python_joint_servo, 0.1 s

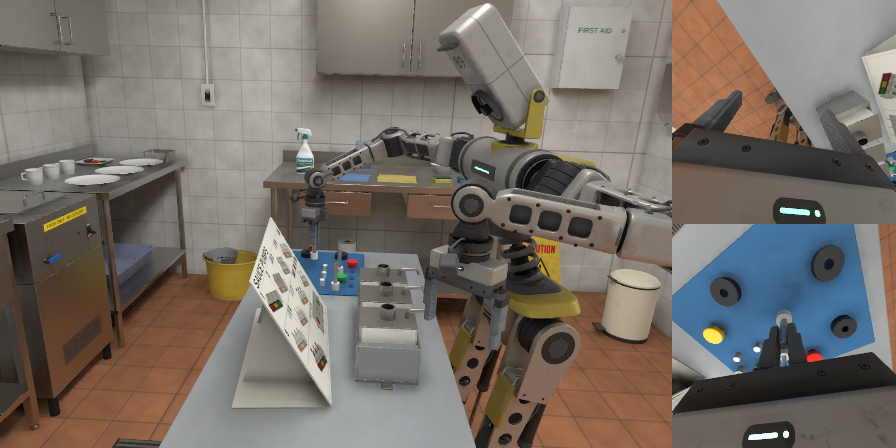R joints 96 67 -121 78 -82 66 38, 446 -470 98, 0 0 -100, -49 -87 0, 11. L joints 125 93 -119 126 -88 95 66, 310 380 233, 1 0 -100, 55 -84 0, 110. Torso joints 465. Base. Camera 629 1033 607, -16 -94 -29, -99 16 2
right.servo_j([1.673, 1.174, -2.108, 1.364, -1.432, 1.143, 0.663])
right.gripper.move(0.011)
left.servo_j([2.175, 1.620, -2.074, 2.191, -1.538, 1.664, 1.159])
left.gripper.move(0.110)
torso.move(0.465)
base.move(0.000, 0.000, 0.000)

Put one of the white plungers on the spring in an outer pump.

right.servo_j([1.771, 1.137, -2.128, 1.492, -1.436, 1.218, 0.808])
right.gripper.move(0.000)
left.servo_j([2.176, 1.620, -2.072, 2.191, -1.536, 1.666, 1.159])
torso.move(0.464)
